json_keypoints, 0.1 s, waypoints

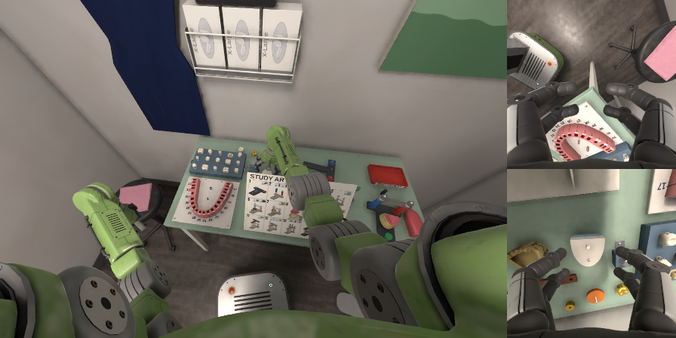R 627 -143 885, 4 11 -99, 34 93 12, 72, tips 18 -44 147, 18 44 147, -18 44 147, -18 -44 147. L 392 425 926, 0 0 -100, 80 60 0, 37, tips 18 26 130, 18 -26 131, -18 -26 130, -18 26 130. Base. Head -7 56. Camera 105 -8 1675, 56 -7 -83, -12 -99 0
{"right": {"points": [622.4, -156.1, 1004.1, 611.5, -185.5, 879.5, 642.8, -99.7, 890.5], "thumb": [18.2, -44.2, 146.5], "index": [18.4, 43.8, 146.5], "middle": [-18.4, 43.9, 146.5], "ring": [-18.4, -44.1, 146.5]}, "left": {"points": [392.3, 424.8, 1046.2, 414.8, 442.2, 926.2, 369.7, 408.1, 926.2], "thumb": [18.2, 26.4, 130.2], "index": [18.4, -26.2, 130.5], "middle": [-18.4, -25.8, 130.3], "ring": [-18.4, 25.7, 130.4]}, "base": [0.0, 0.0, 0.000], "head": [-0.120, 0.972]}

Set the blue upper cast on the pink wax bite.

{"right": {"points": [617.4, -155.5, 989.1, 606.6, -184.8, 864.5, 637.8, -99.1, 875.5], "thumb": [18.3, -44.3, 146.5], "index": [18.4, 44.1, 146.5], "middle": [-18.4, 44.5, 146.5], "ring": [-18.4, -44.4, 146.5]}, "left": {"points": [392.2, 424.6, 1046.3, 414.6, 441.9, 926.4, 369.7, 407.9, 926.3], "thumb": [18.2, 25.6, 129.4], "index": [18.4, -25.7, 129.9], "middle": [-18.4, -25.3, 130.0], "ring": [-18.4, 25.0, 130.0]}, "base": [0.0, -0.1, 0.000], "head": [-0.112, 0.971]}
